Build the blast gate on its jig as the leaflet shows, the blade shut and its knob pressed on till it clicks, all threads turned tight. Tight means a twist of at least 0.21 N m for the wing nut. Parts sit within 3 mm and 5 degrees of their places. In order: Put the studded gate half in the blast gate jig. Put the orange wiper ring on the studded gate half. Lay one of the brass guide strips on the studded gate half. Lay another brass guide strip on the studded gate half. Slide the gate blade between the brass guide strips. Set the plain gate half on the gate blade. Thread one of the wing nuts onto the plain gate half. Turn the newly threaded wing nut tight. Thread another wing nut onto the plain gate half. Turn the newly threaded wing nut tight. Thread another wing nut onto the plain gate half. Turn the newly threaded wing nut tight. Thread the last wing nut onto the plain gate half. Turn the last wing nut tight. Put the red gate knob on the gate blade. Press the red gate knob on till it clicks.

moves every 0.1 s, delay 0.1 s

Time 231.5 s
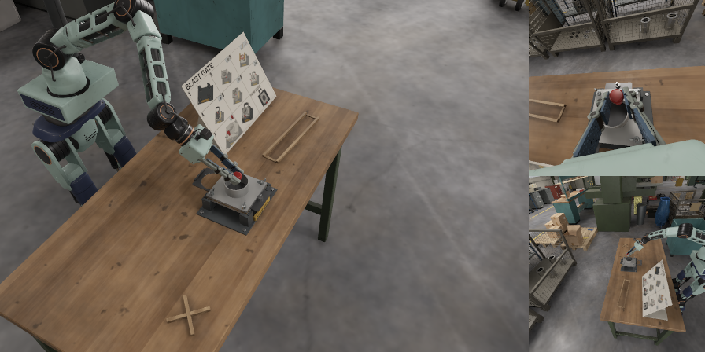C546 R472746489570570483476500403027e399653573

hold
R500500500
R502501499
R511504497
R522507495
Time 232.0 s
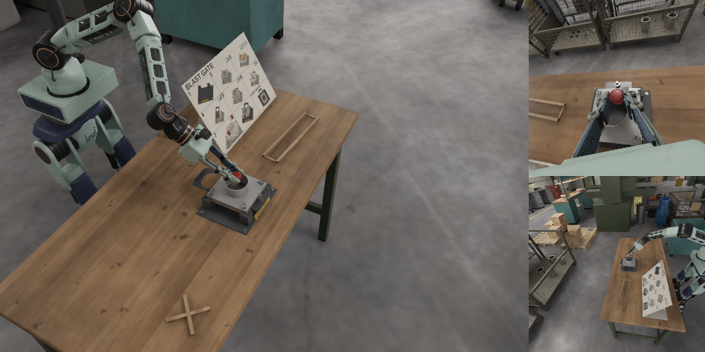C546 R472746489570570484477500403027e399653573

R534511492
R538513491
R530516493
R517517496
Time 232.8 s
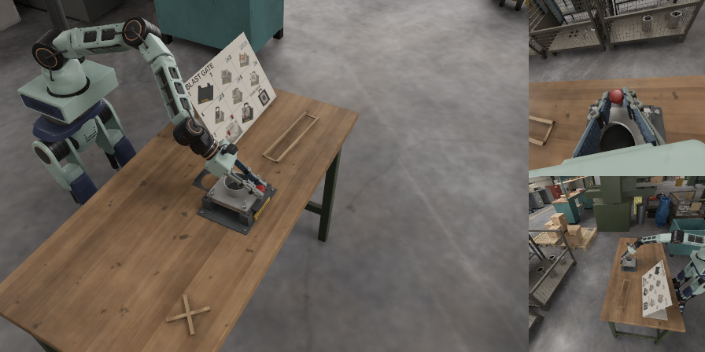C546 R490757484569570484477500403027e404669565

R500506500
hold
hold
hold
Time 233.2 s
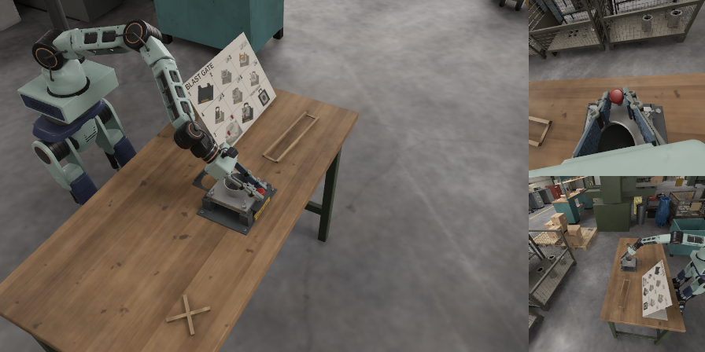C546 R490761484569570484477500403027e404671565

hold
R501503500
R501506500
R502507499
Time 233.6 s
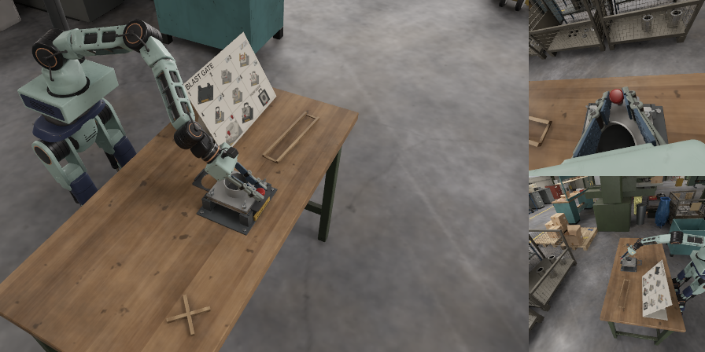C546 R490761484570570484477500403027e404671565

R502509499
R503510499
R502511500
hold
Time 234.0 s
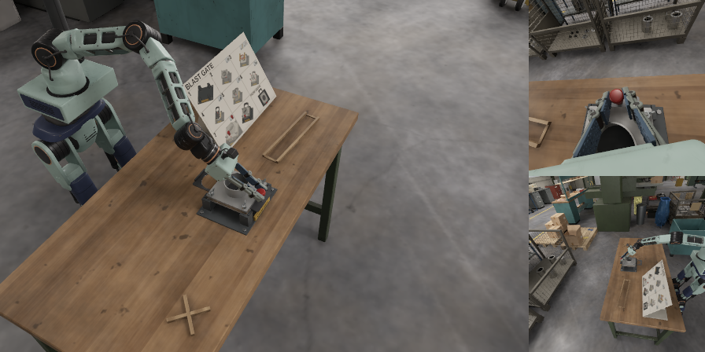C546 R490761484570569483477500403027e404672564

hold
hold
R500506500
R498500501
R497498501
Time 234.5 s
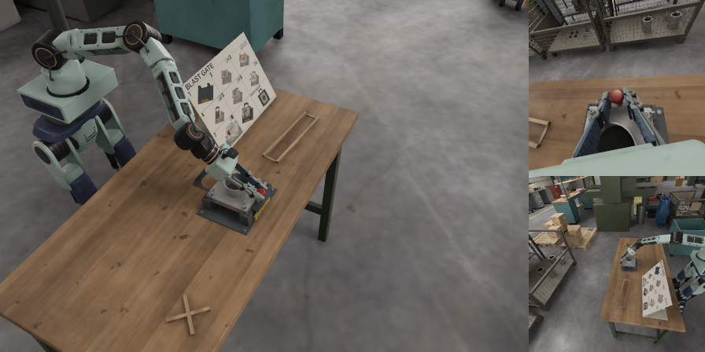C546 R490761484570569483477500403027e404672564

R498496500
hold
hold
R500500500
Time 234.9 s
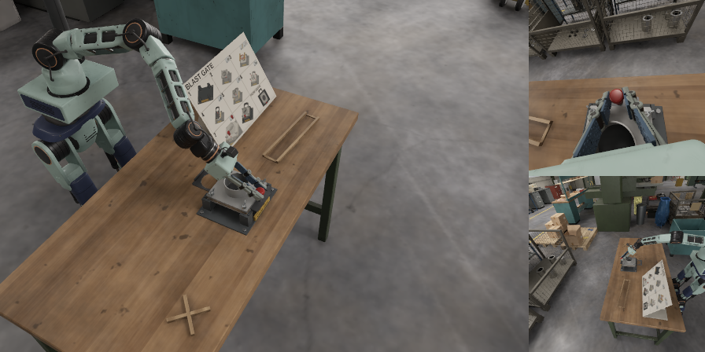C546 R490760484570570484477500403027e404670565

hold
R500498500
R500490500
R497481501
R484478504
R472478507e494473515
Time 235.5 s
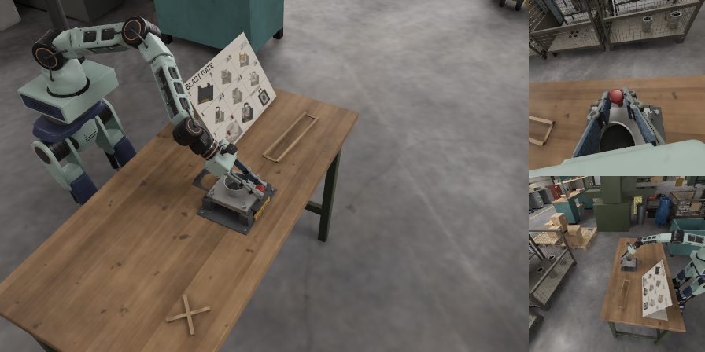C546 R489756484570570484477500403027e403667566

R465482508
R466488508
R474493505
R484496503
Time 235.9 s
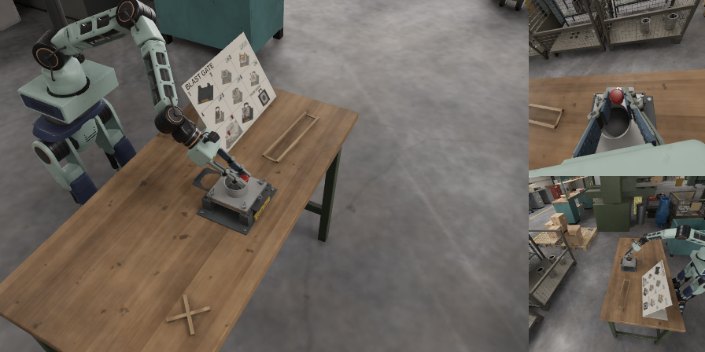C546 R476748488570569483476500403027e400656572

R493499501500500501500
hold
R500500500
hold
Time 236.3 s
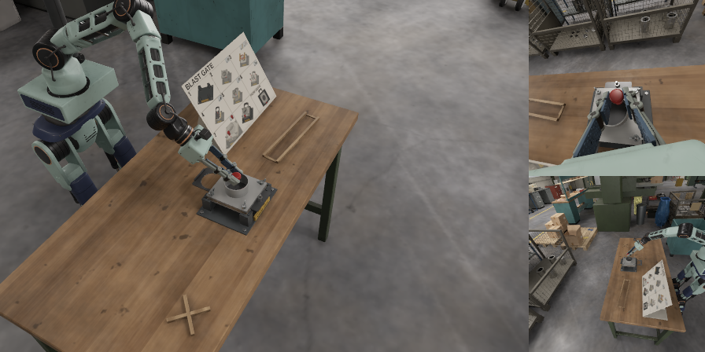C546 R472747489569570483477500403027e399653573

R502500500
R511503498
R522507495
R533511492
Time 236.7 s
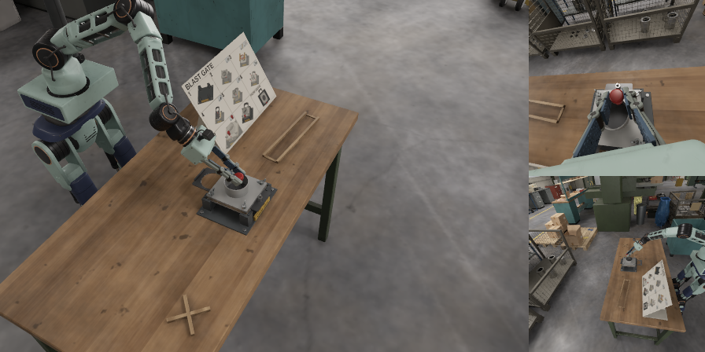C546 R475748488569570483477500403027e399654572

R539513491
R530515493
R517517496
R507515498
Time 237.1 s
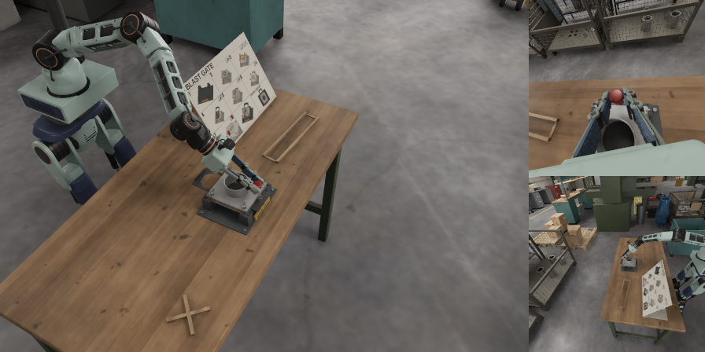C546 R488754485569571484477500403027e403665567

R502512499
R500511500
R500508500
R499505500
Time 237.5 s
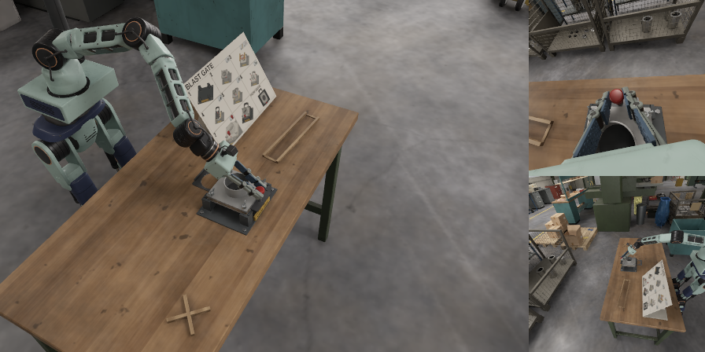C546 R490759484570570483477500403027e404669565

R499503500500500500500
hold
hold
R501503500
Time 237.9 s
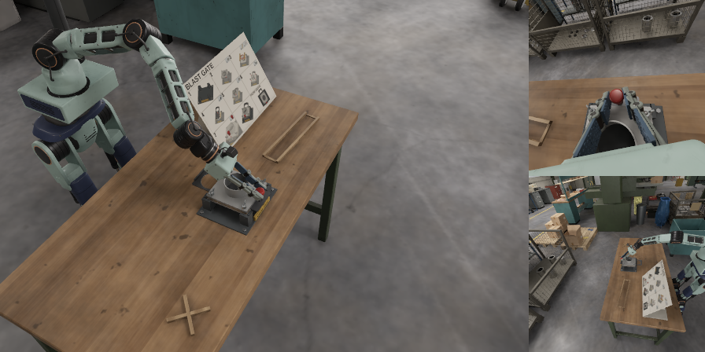C546 R489760485570570483477500403027e404670565

R502507499
R502508499
R503510500
R503512499
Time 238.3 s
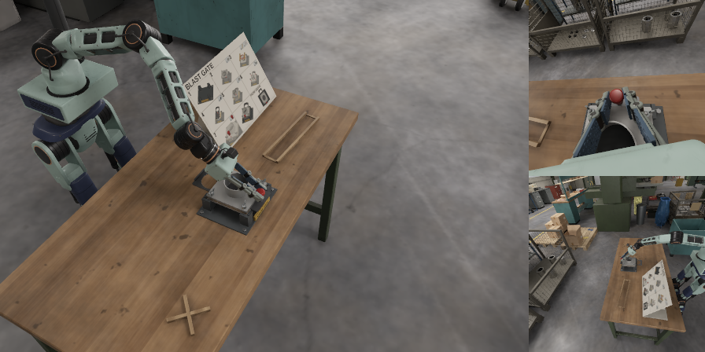C546 R490761484570570483477500403027e404671564

R503513499
R503514500
hold
hold
R500506500
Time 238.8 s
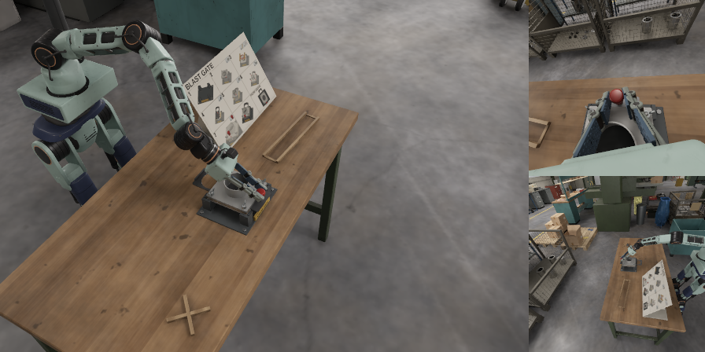C546 R490761484570569483477500403027e404672564

R498499501
R497497501
R498495501
hold
